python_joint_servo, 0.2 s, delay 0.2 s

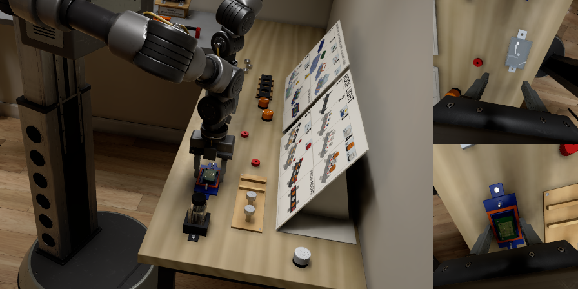R joints 86 6 -119 92 -60 -5 67, 477 -75 20, 0 0 -100, 95 31 0, 56. L joints 94 20 -119 125 -65 -12 -57, 390 159 92, 0 0 -100, -93 -37 -1, 70. Torso joints 832. Base. Camera 886 -1008 773, -33 77 -54, 89 44 9
right.servo_j([1.496, 0.108, -2.085, 1.599, -1.054, -0.088, 1.173])
right.gripper.move(0.056)
left.servo_j([1.648, 0.344, -2.078, 2.178, -1.131, -0.210, -0.998])
left.gripper.move(0.070)
torso.move(0.832)
base.move(0.000, 0.000, 0.000)

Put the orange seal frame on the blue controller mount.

right.servo_j([1.491, 0.107, -2.085, 1.594, -1.053, -0.090, 1.169])
right.gripper.move(0.054)
